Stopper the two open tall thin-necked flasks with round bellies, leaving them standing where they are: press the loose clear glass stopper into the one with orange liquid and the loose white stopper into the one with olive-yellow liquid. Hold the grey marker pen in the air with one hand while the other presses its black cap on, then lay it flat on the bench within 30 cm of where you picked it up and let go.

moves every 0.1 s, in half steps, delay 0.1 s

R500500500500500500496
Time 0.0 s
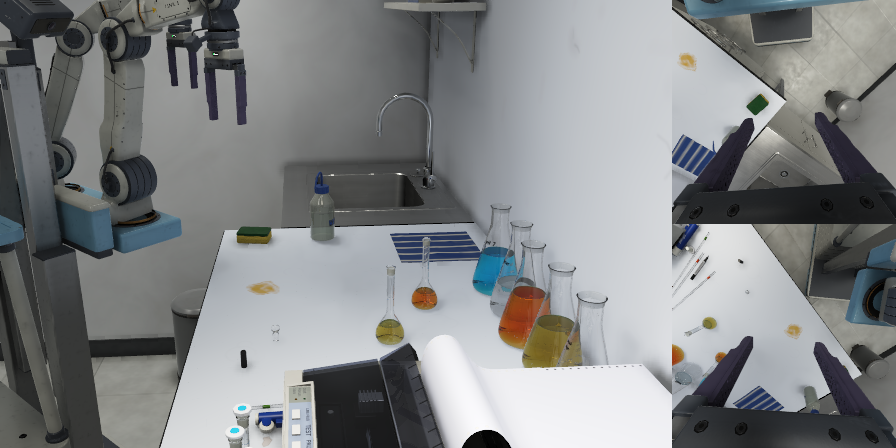C518 R443560598500600500426500567080e383519634 L395557724500600500426500567080e329522707

R505526491502508497500
R510566478504520489495
R515602465506530481500
R518618460506536478496
R519622458507536476500
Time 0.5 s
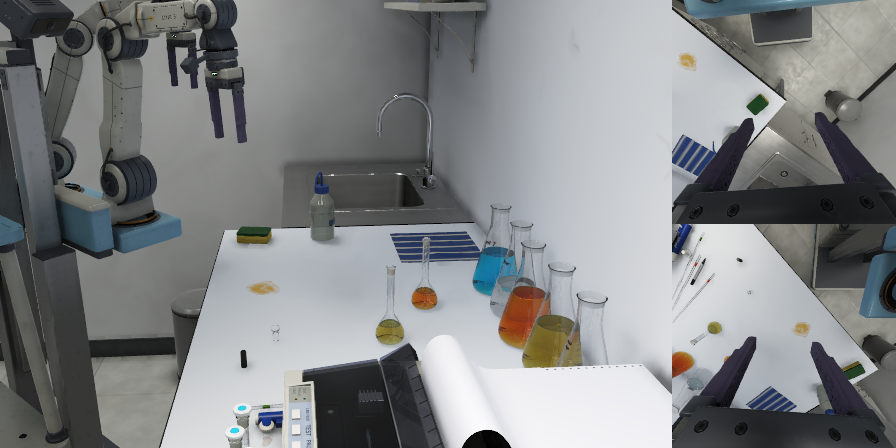C518 R445574593509600503436503577068e381519634 L395557724500600500426500567080e329522707

R519624458507538476496
R518624455508538477500
R518622455508538477496
R518622455506538478500
R518622455506536478496
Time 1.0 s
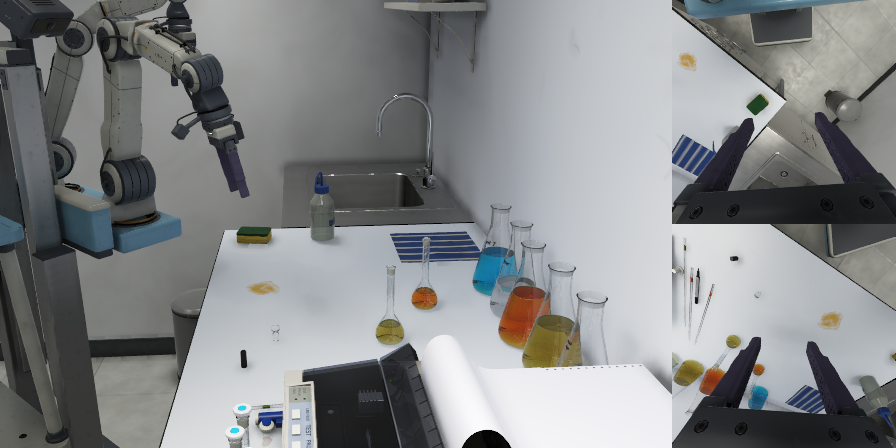C518 R450601584526596504461506592060e383519631 L395557724500600500426500567080e329522707

R520622456506536478500
R521622455507536476496
R519620454507538476500
R517618454506538478496
R516612456505536480500
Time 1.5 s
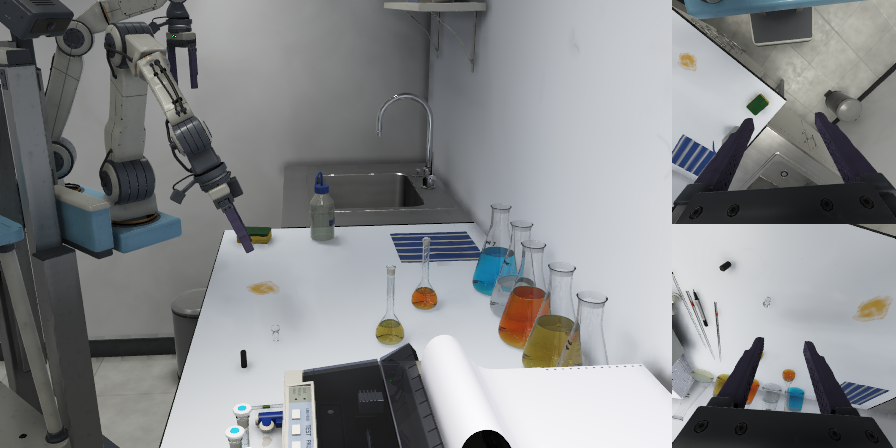C518 R455627574543590500488505599048e392523618 L395557724500600500426500567080e329522707

R516602461505532482496
R514590467504528484500
R515580469503526486496
R522578473503522486500
R530580476502520488500
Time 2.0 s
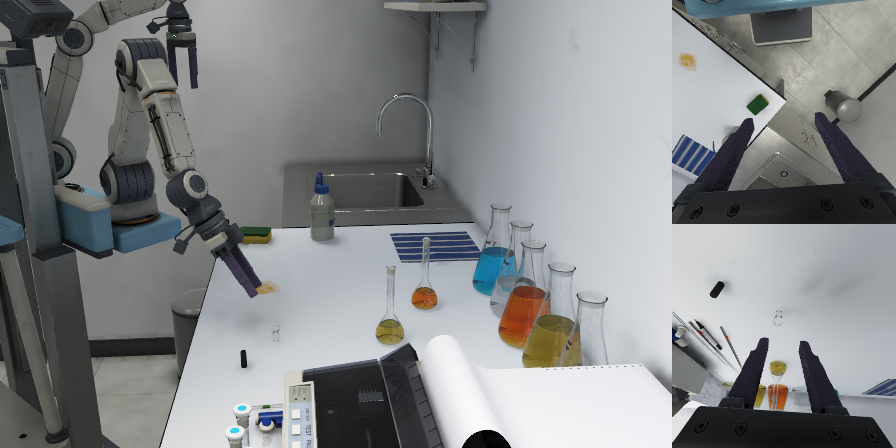C518 R458647567552585494510501600040e401531603 L395557724500600500426500567080e329522707

R527566481502514492500
R518540489500508496500
hold
hold
hold
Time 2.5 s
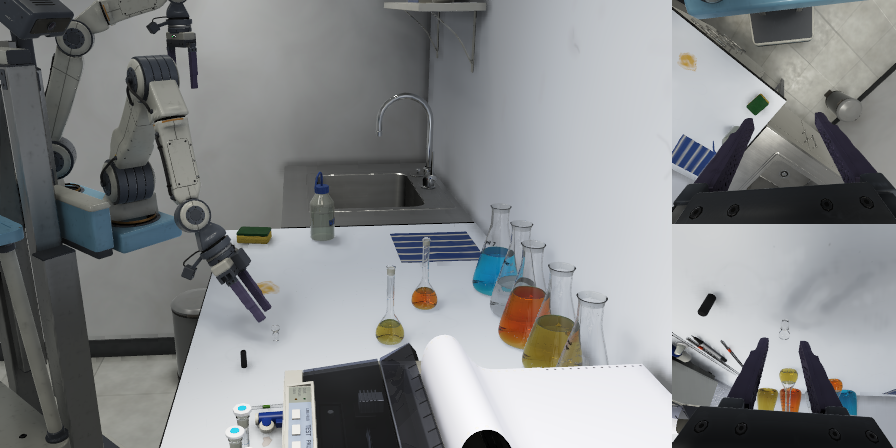C518 R462656565555583491516500599040e407537597 L395557724500600500426500567080e329522707

hold
hold
R500498500
R502498501
hold
hold
R501498498
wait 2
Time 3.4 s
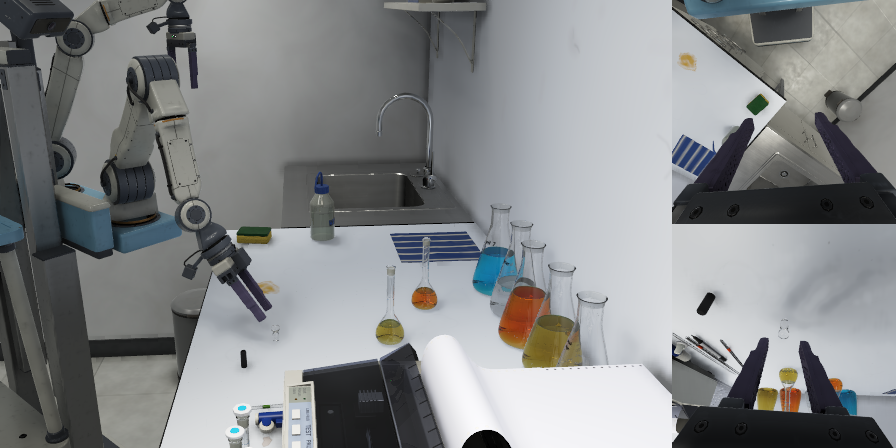C518 R462656565555583491516500599040e407537597 L395557724500600500426500567080e329522707

R502504501500500500497
R515526497
R528548495500500500497
R533554494
R526542494
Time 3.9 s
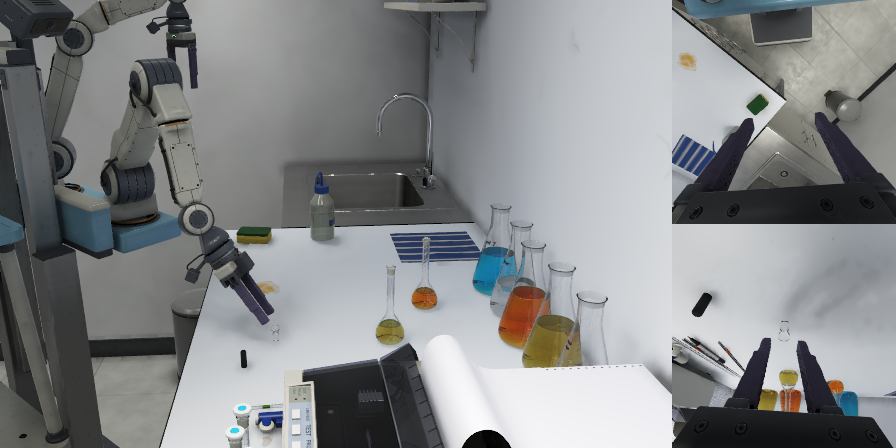C518 R465660564555583491516500599034e411542594 L395557724500600500426500567080e329522707

R515524497
hold
hold
R500500500500500500466
hold
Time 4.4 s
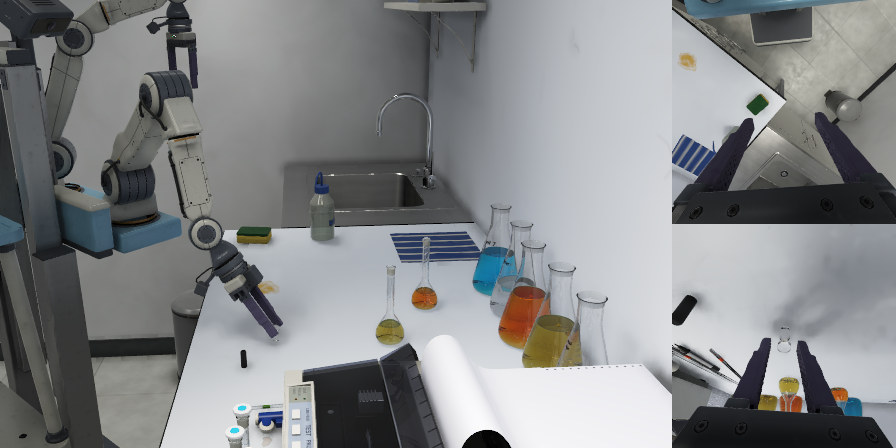C518 R468665564555583491516500599033e414545593 L395557724500600500426500567080e329522707

hold
hold
hold
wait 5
R515460506
R535424515
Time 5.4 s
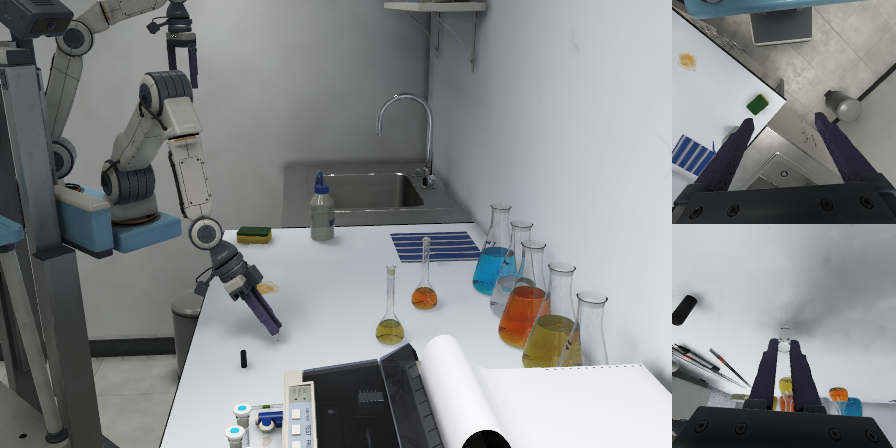C518 R468664564555583491516500599015e413544593 L395557724500600500426500567080e329522707

R564404529500502500500
R587414540
R601428546
R604438548
R599446545501502498500
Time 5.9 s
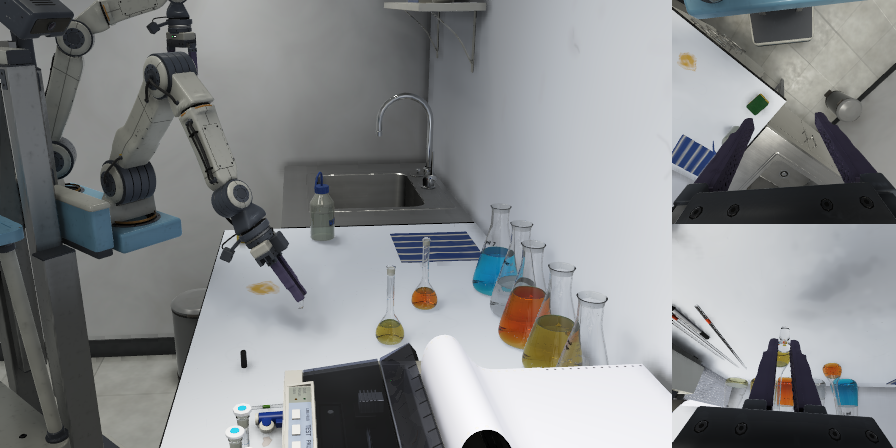C518 R485646572555583491516500599015e415536607 L395557724500600500426500567080e329522707

R591452542
R584454538
R582456537
R584456538500502500500
R589454541
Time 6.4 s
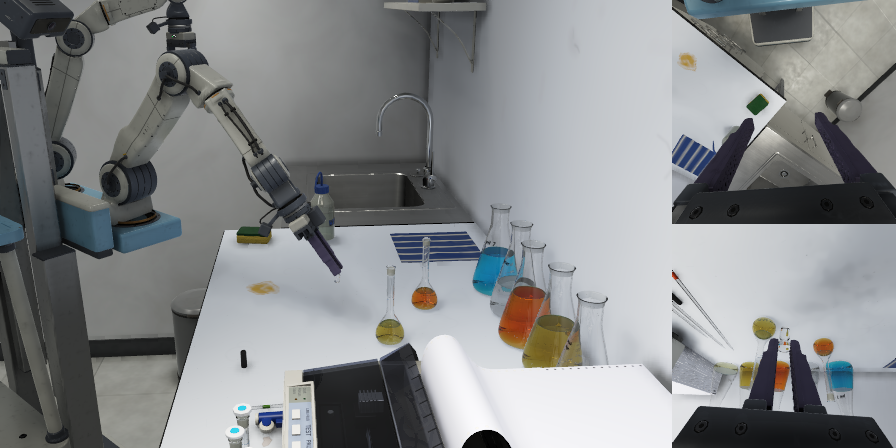C518 R504637581555583491517500599015e420536614 L395557724500600500426500567080e329522707

R597448544
R606444549501502498500
R609442551501504498500
R613442552
R613442552
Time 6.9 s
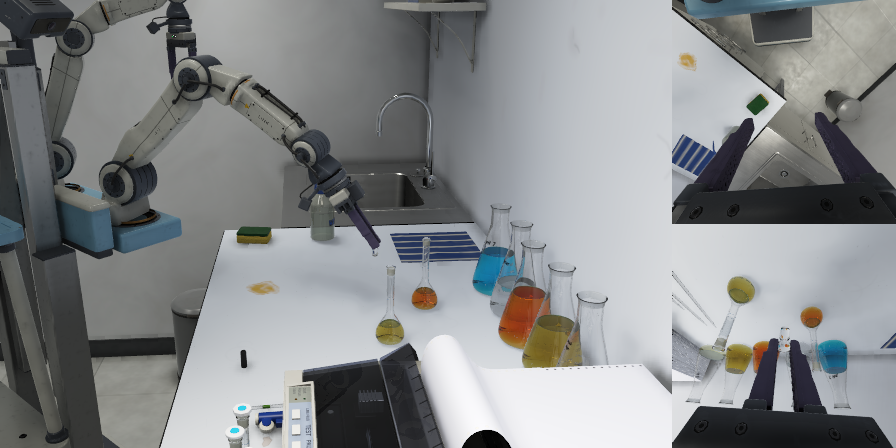C518 R526625592555583490518500598015e428541620 L395557724500600500426500567080e329522707

R614444551
R612452550498502499500
R604468548
R573492534
R539512517
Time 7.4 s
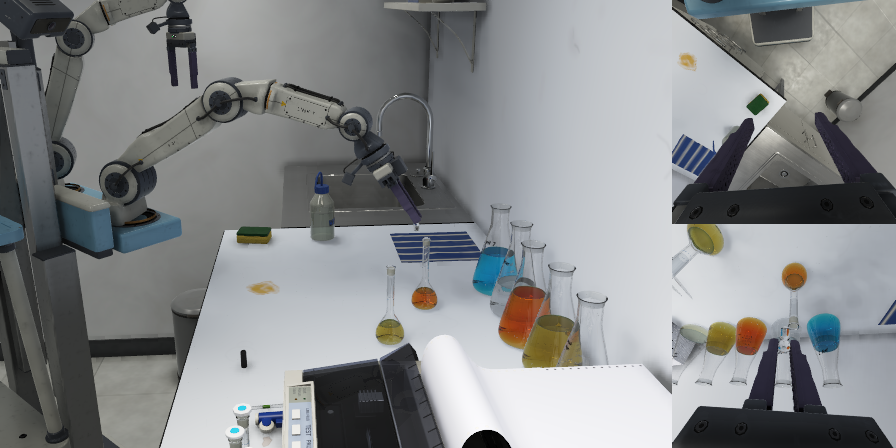C518 R548617602554583489520501598015e442555625 L395557724500600500426500567080e329522707

R511516504
R502510501501500498500
hold
hold
R504498500
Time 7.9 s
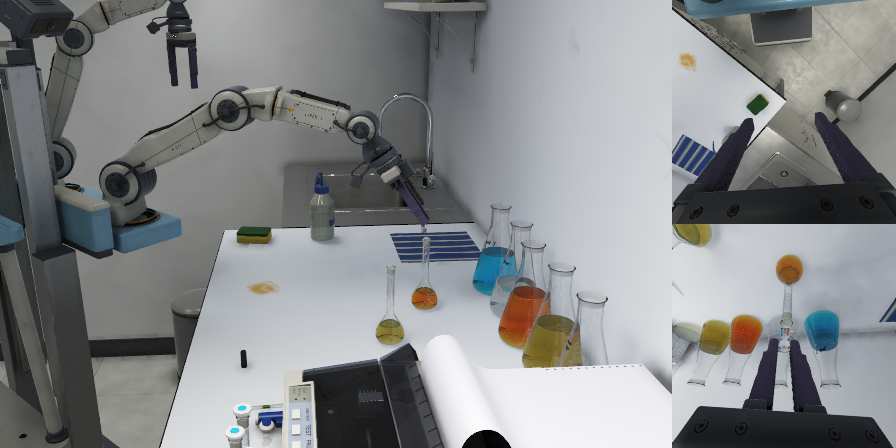C518 R550619603555583489520500598015e443557625 L395557724500600500426500567080e329522707

R508498502
hold
hold
hold
R500508500
R500514500
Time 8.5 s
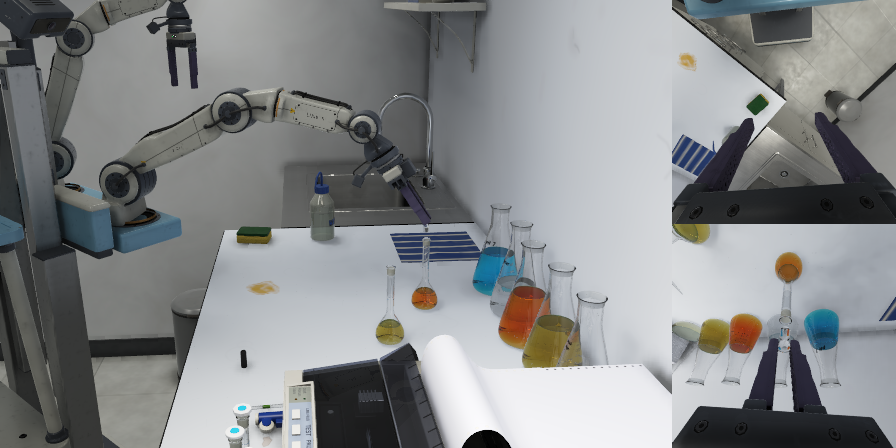C518 R551619603555583489520500598015e444558625 L395557724500600500426500567080e329522707

R500520500
R500520500
R500520500
R500520500
R500514500
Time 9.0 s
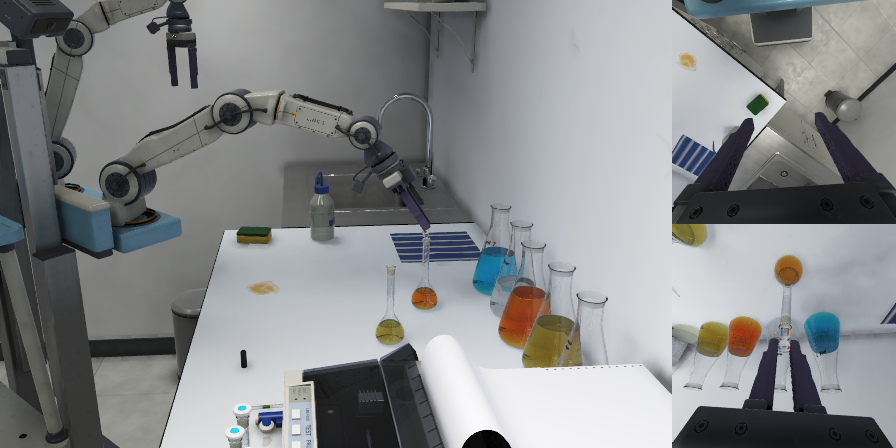C518 R551623603555583489520500598015e445559625 L395557724500600500426500567080e329522707

hold
hold
R499490502
R499472502
R500468500
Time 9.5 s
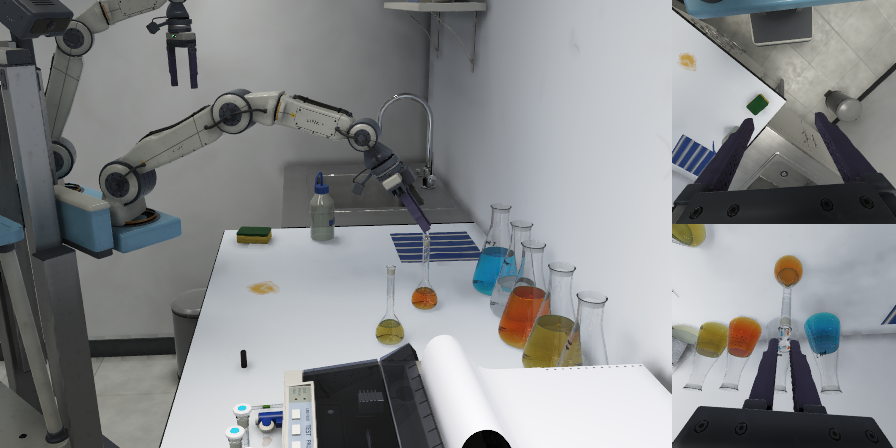C518 R551623603555583489520500598015e444559625 L395557724500600500426500567080e329522707

R500474500
hold
R500498500
hold
hold
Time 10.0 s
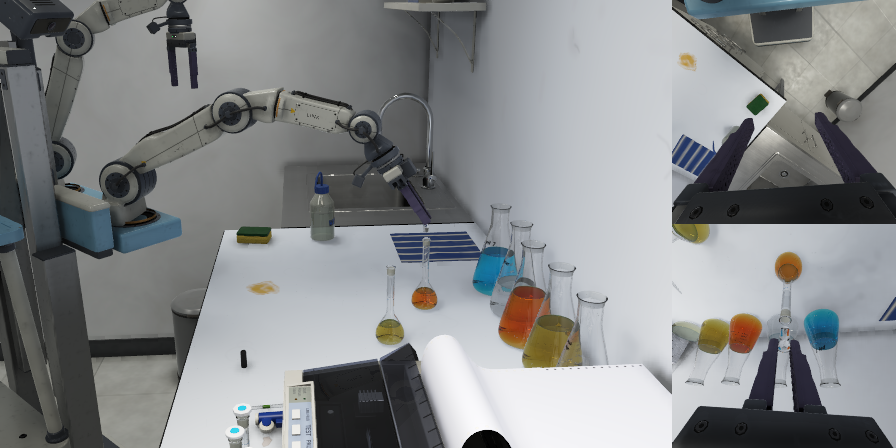C518 R551619603555583489520500598015e444558625 L395557724500600500426500567080e329522707

R500508500
R501516498
R501522498
R501522498
R500520500
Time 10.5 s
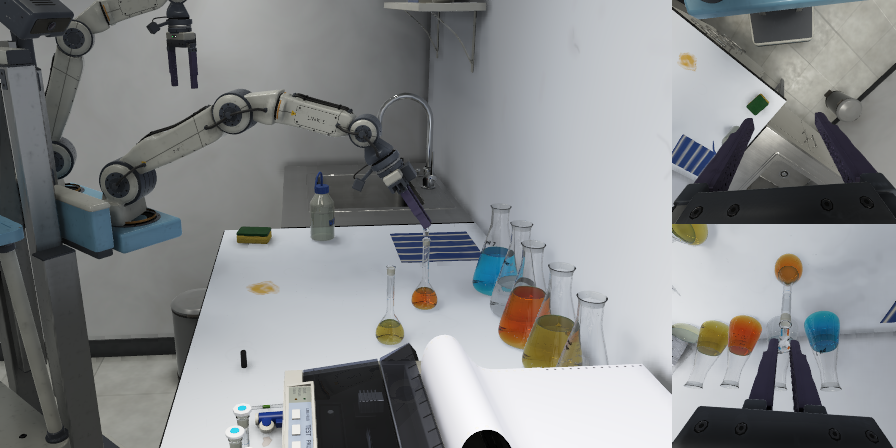C518 R551622603555583489520500598015e445559625 L395557724500600500426500567080e329522707

R500520500
hold
R497512501
hold
hold
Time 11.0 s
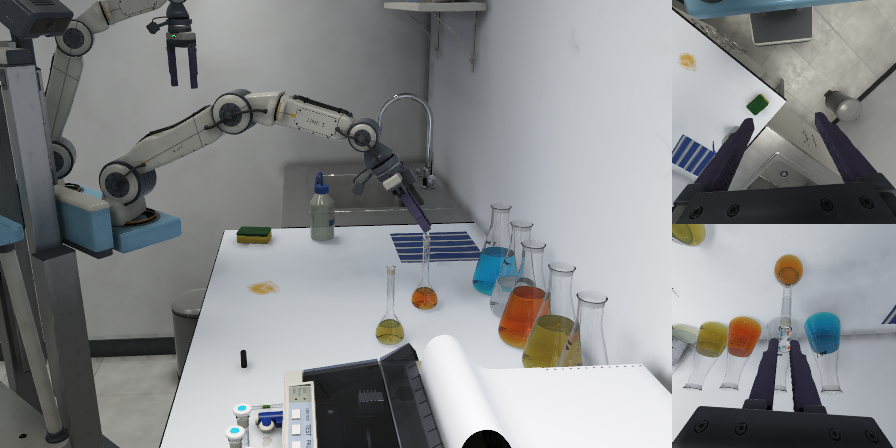C518 R551623603556582489520500598015e444559625 L395557724500600500426500567080e329522707

hold
R500490500
R500474500
R500468500
hold
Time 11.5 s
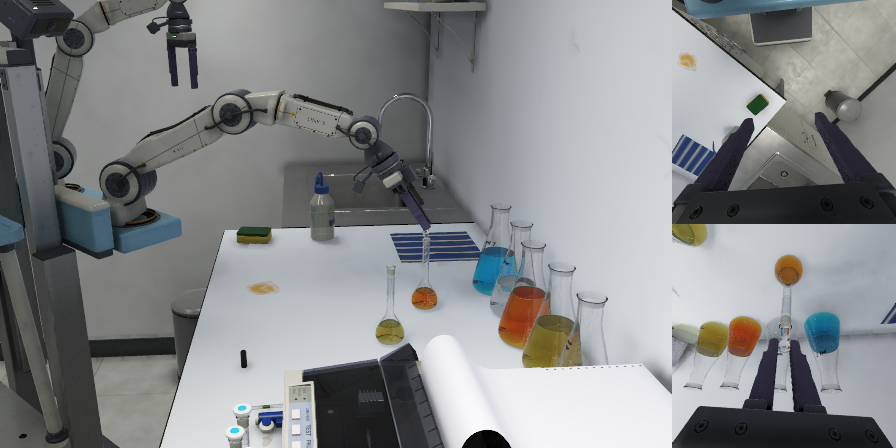C518 R551620603555583489520500598015e444559625 L395557724500600500426500567080e329522707

hold
hold
hold
R500506500
R502514501
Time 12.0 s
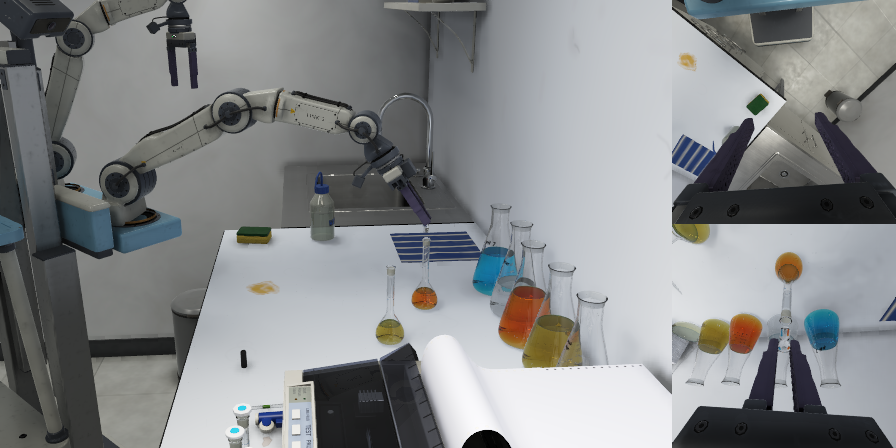C518 R551619603555583489520500598015e444558625 L395557724500600500426500567080e329522707

R500520500
R500522500
R500520500
R500520500
hold
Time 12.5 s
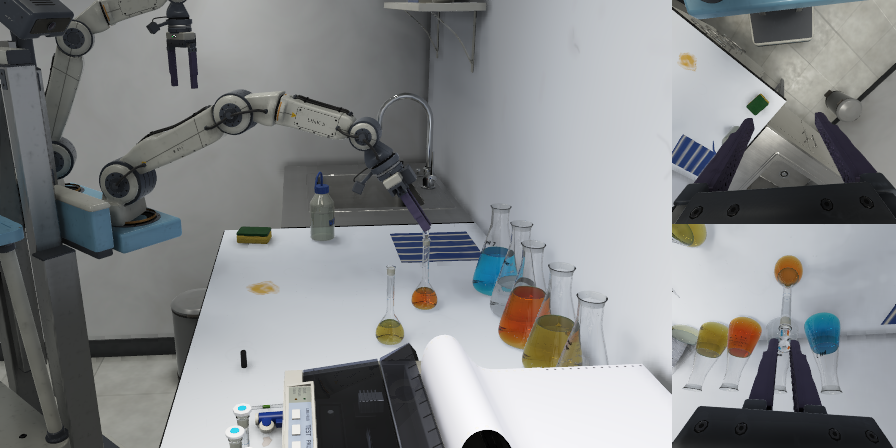C518 R551623603555582489520500598015e445559625 L395557724500600500426500567080e329522707

hold
hold
R499490502
R499472502
R500468500
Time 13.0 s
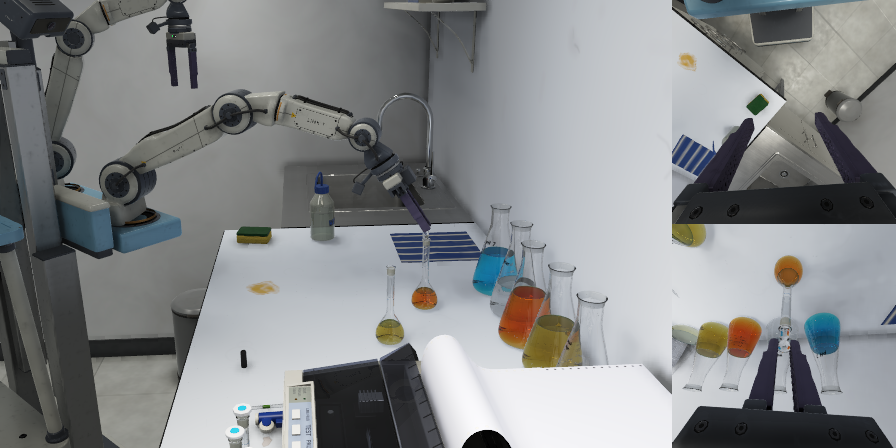C518 R551622603555583489520500598015e445559625 L395557724500600500426500567080e329522707

hold
hold
R500498500
hold
hold
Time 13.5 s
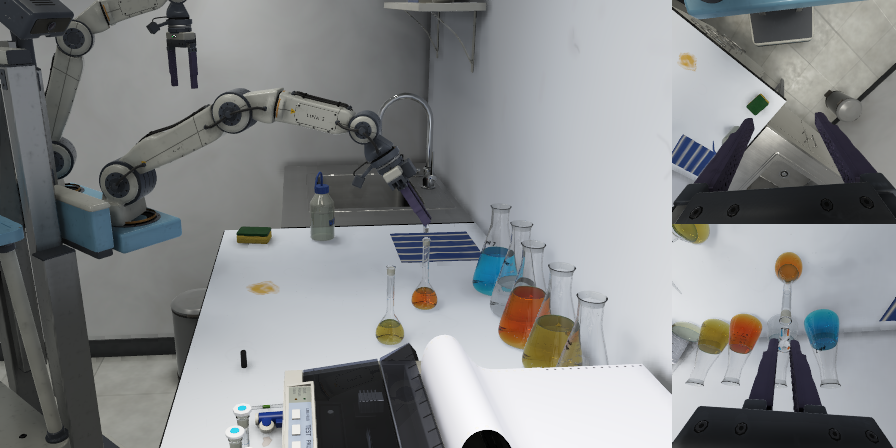C518 R551619603555583489520500598015e444558625 L395557724500600500426500567080e329522707

R500508500
R500514500
R500520500
R502520501
R500520500
R500520500
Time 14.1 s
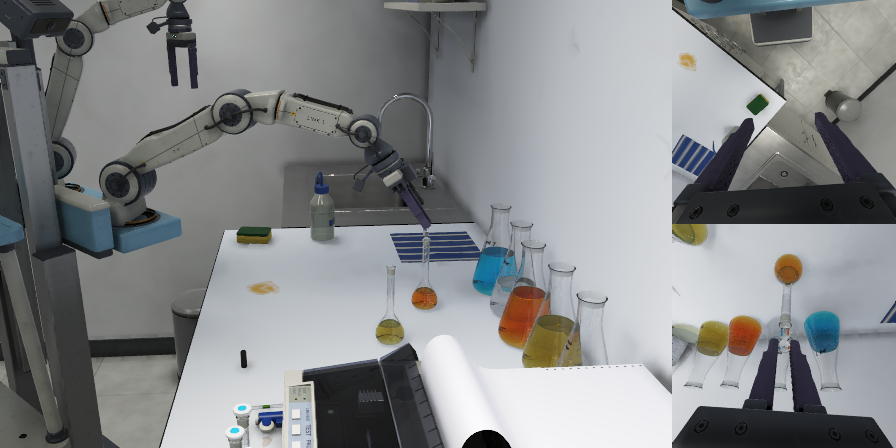C518 R551622603555583489520500598015e445559625 L395557724500600500426500567080e329522707

R500514500
hold
hold
hold
R500490500
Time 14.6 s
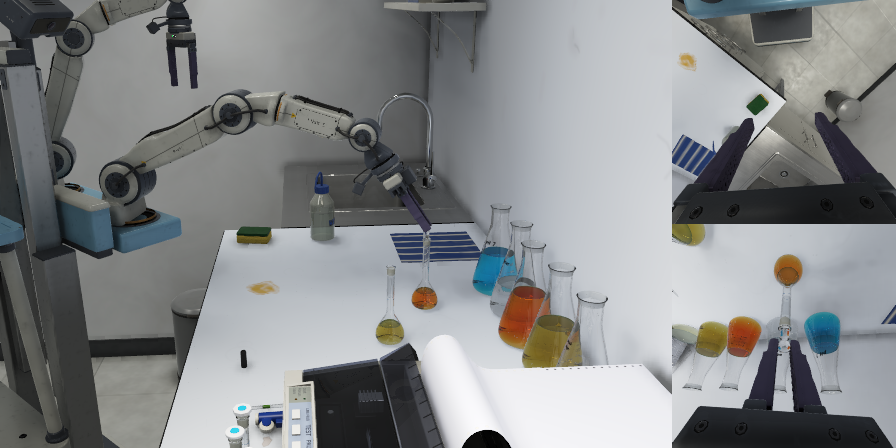C518 R551623603556582489520500598015e445559625 L395557724500600500426500567080e329522707

R500472500
R500468500
hold
hold
R500498500
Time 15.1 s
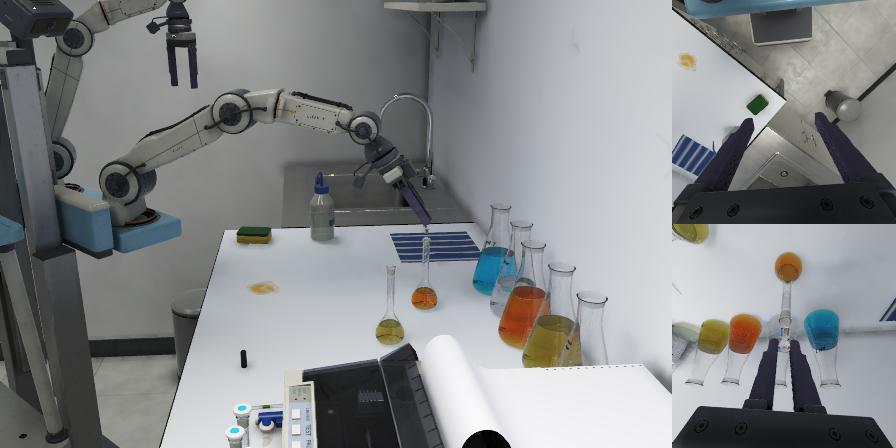C518 R551619603555583489520500598015e444559625 L395557724500600500426500567080e329522707

hold
hold
R501506498
R501514498
R501520498
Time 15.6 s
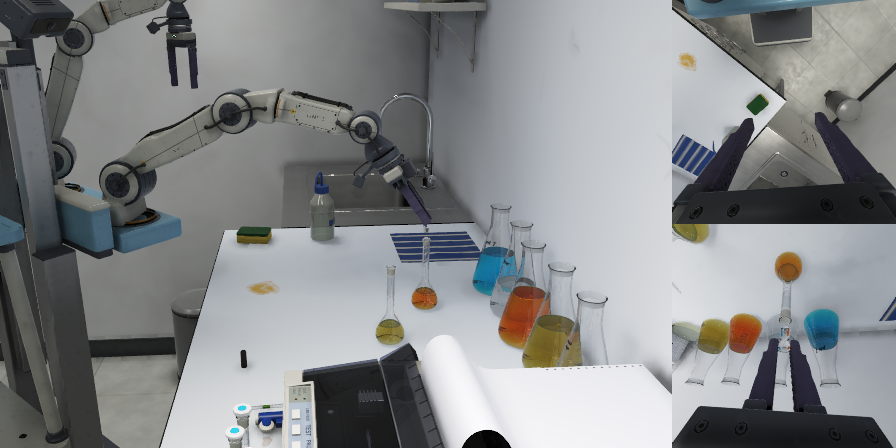C518 R551620603555583489520500598015e445559625 L395557724500600500426500567080e329522707

R500522500
R498520499
R498520499
R500514500
hold
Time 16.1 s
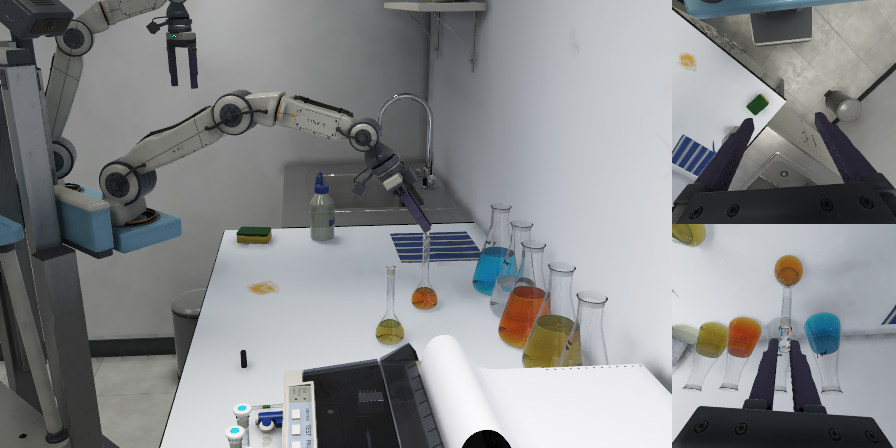C518 R551623603556582489520500598015e445559625 L395557724500600500426500567080e329522707

hold
hold
R499490502
R499472502
R500468500
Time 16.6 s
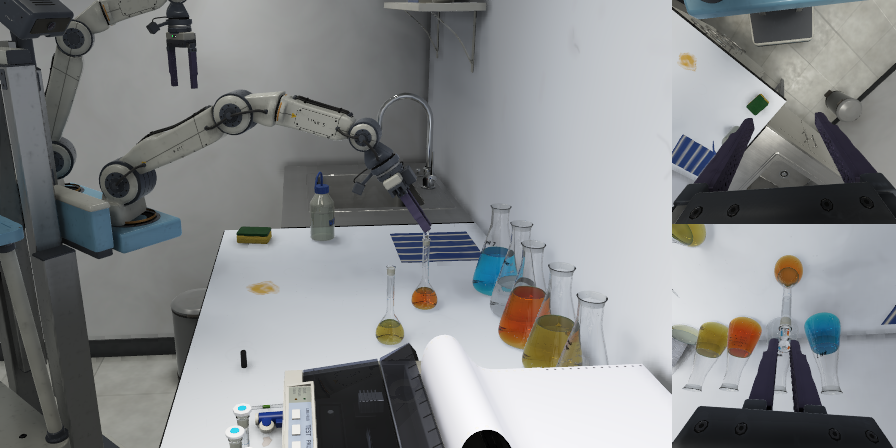C518 R551622603555583489520500598015e445559625 L395557724500600500426500567080e329522707

hold
hold
R500498500
hold
R500498500
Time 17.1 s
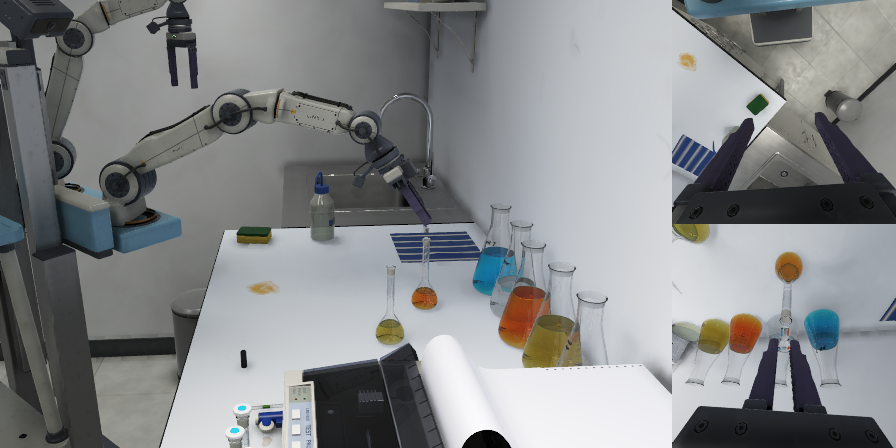C518 R551619603555583489520500598015e444559625 L395557724500600500426500567080e329522707

R500504500
R502510501
R502518501
R502520501
R500520500
R500520500
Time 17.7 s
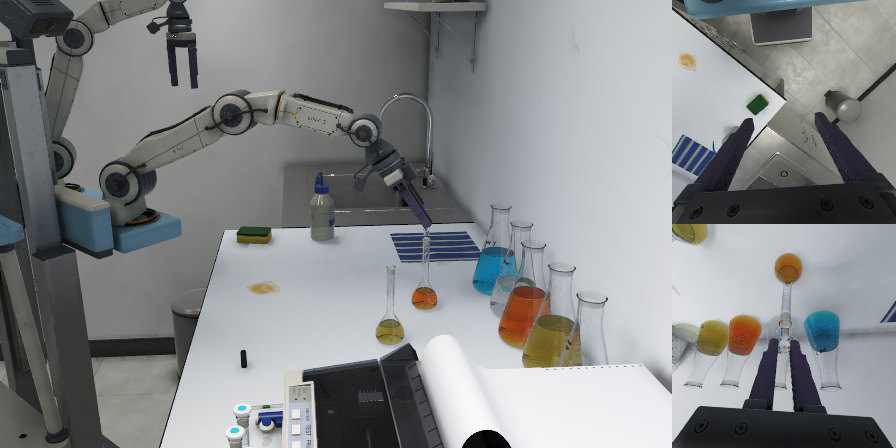C518 R551622603555583489520500598015e445560625 L395557724500600500426500567080e329522707

R500518500
hold
hold
hold
R500508500
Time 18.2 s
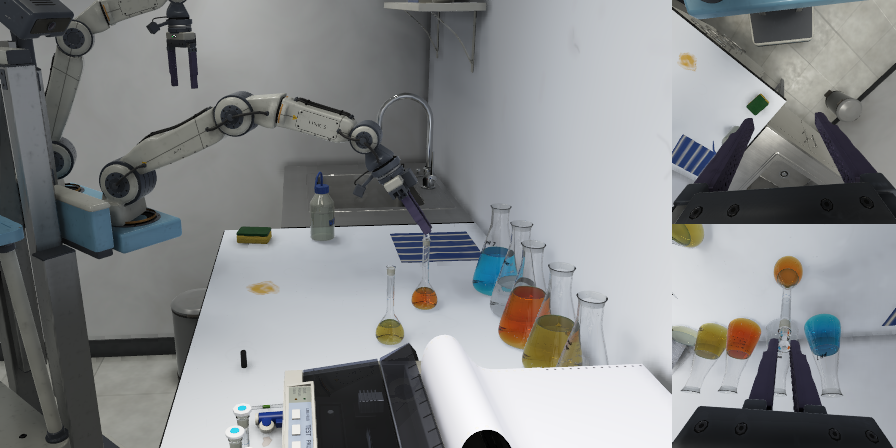C518 R551624603555583489520500598015e445560625 L395557724500600500426500567080e329522707

R500518500
R498528499
R498530499
R497532501
R497540501
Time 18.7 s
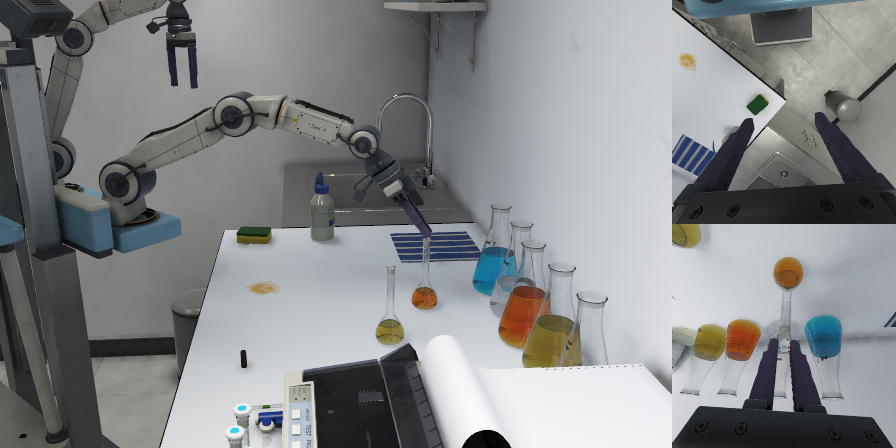C518 R552627603557582489520500598014e445560625 L395557724500600500426500567080e329522707

R497542501
hold
hold
R497528501
R497516501
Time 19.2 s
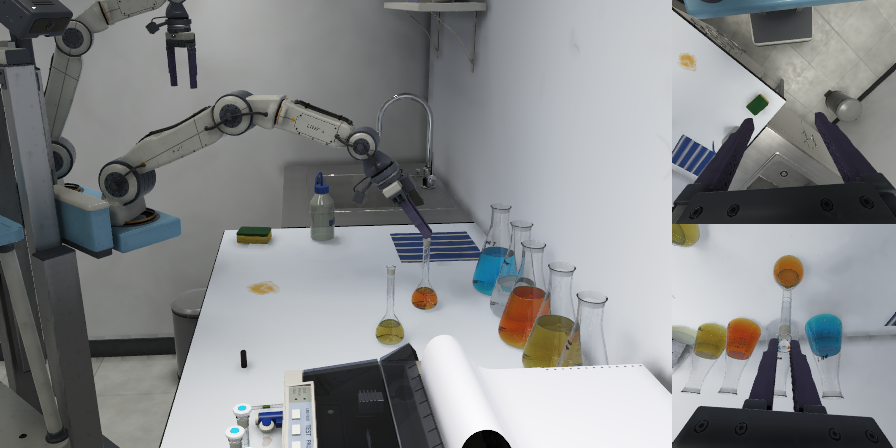C518 R552627603557581488520500598015e445560625 L395557724500600500426500567080e329522707

R497504501
R499494502
R500492500
hold
R500492500
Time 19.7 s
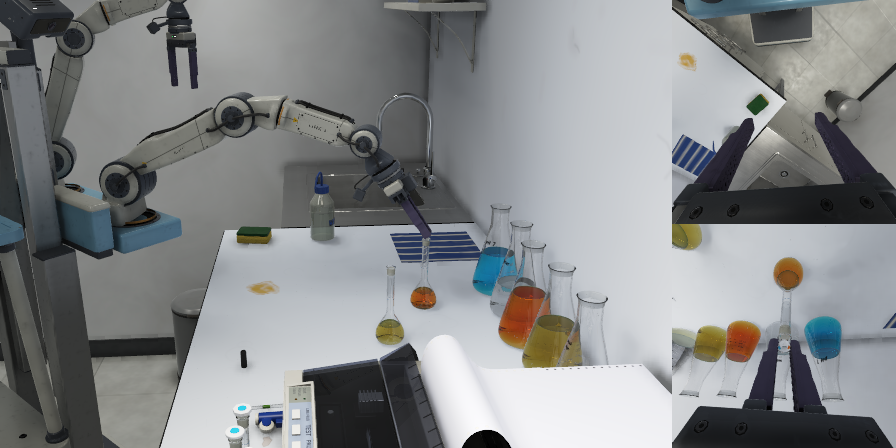C518 R552626603555583489520500598015e446561625 L395557724500600500426500567080e330522707

hold
hold
hold
hold
R500502500
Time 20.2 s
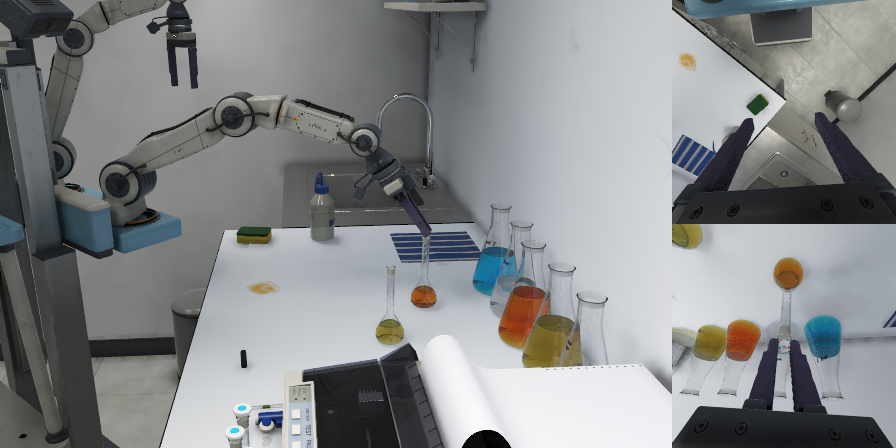C518 R551626603555583489520500598015e445560625 L395557724500600500426500567080e329522707

R500506500500500500523
hold
hold
hold
R497496498500502500500
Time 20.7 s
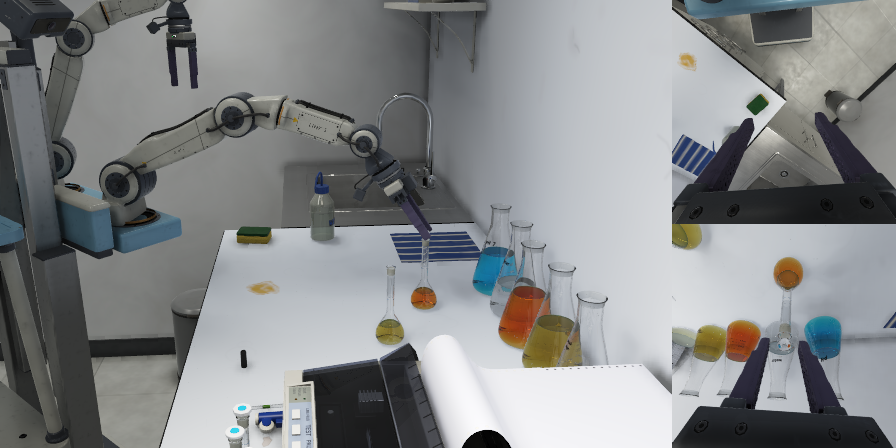C518 R551627603555583489520500598038e446561625 L395557724500600500426500567080e329522707

R477472484502508501500
R452448468502516501500
R424454443502526501500
R405484423501534503497
R397516410502540504500
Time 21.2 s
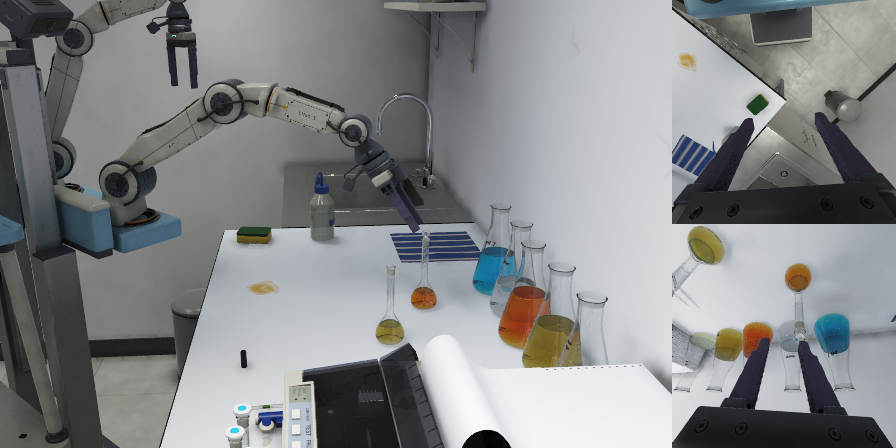C518 R541620595553583483533499595035e438550623 L395557724500600500426500567080e330522707

R397530407502540504500
R397534407502542504500
R397536407502542504500
R398536403502542504500
R403536399502540504500
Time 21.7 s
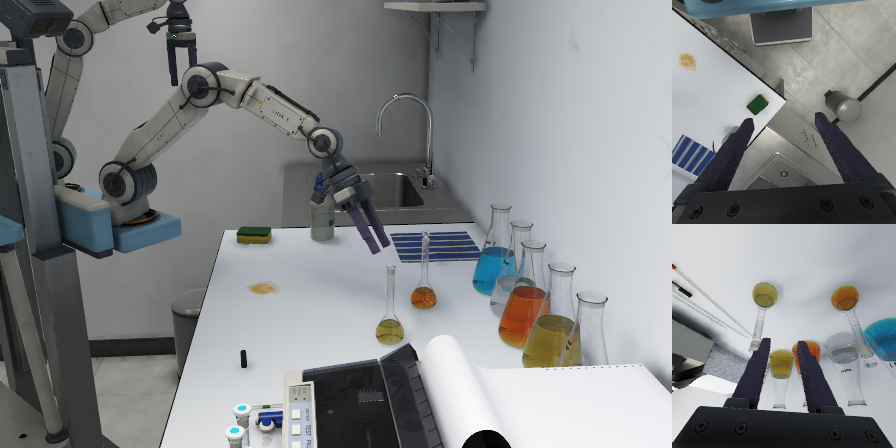C518 R519627575543585470560498580035e429542618 L395557724500600500426500567080e330522707

R409536393502540504500
R415536390502540504497
R425536384502542504497
R432536381502542504500
R439536376502542501500
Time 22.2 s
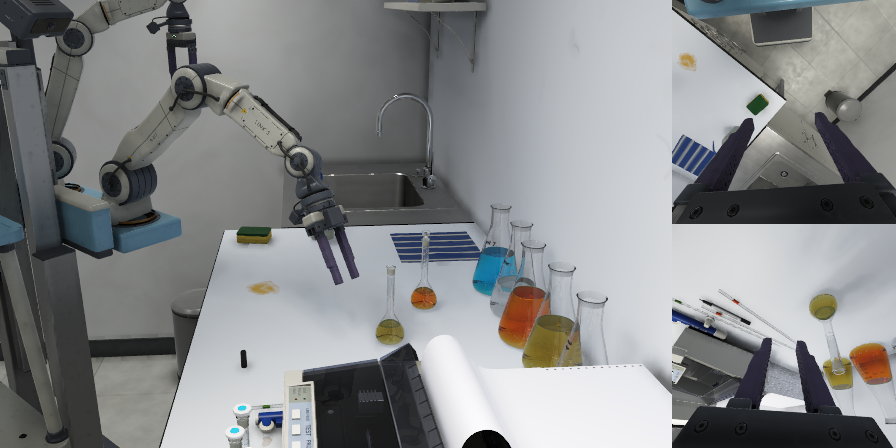C518 R502635551530587460581498559032e427544608 L395557724500600500426500567080e329522707

R440534374502540501500
R443536373501540503500
R445536374502540504500
R447542375502542504500
R451550380502540501500
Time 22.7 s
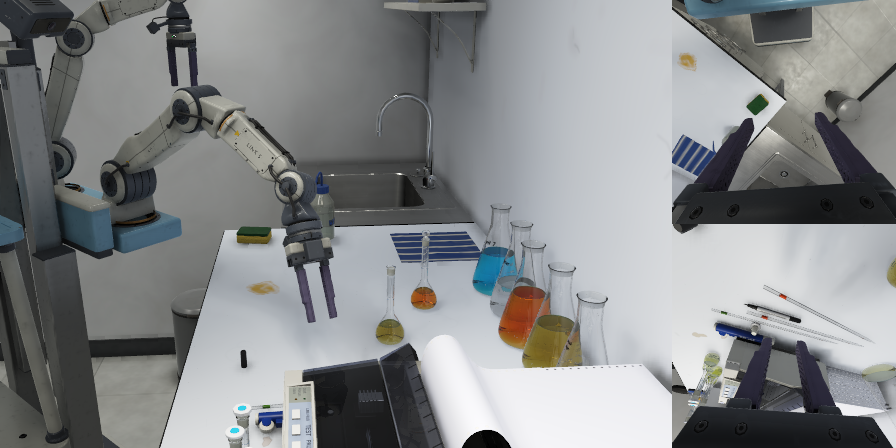C518 R490643523516588455595499532032e428556595 L395557724500600500426500567080e329522707

R462568389502534501500
R475580406501528503500
R486564439
R494534469
R500508491498502499500
